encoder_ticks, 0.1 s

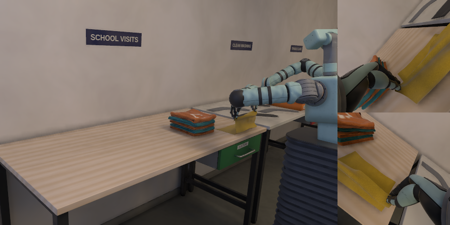R joints 106 62 -107 108 93 -53 94, 513 -136 919, -26 20 -94, 96 0 -26, 0, tips 13 34 104, 15 42 105, 2 38 106. L joints 72 52 -65 118 73 -102 113, 503 111 911, 0 -1 -100, -100 0 0, 0, tips 12 -34 106, 17 -44 106, 4 -42 106. Torso joints 225. Base. Camera -414 1637 1336, 68 -69 -24, -70 -71 5
3258,2751,834,3282,3103,1447,3122,0,13,34,104,15,42,105,2,38,106,2862,2638,1313,3393,2877,891,3330,0,12,-34,106,17,-44,106,4,-42,106,225,0,0,2048

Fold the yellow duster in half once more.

3269,2778,831,3347,3042,1439,3191,0,15,50,98,16,30,100,4,32,101,2866,2648,1310,3429,2897,863,3364,0,15,-59,97,16,-31,101,4,-36,103,225,0,0,2048
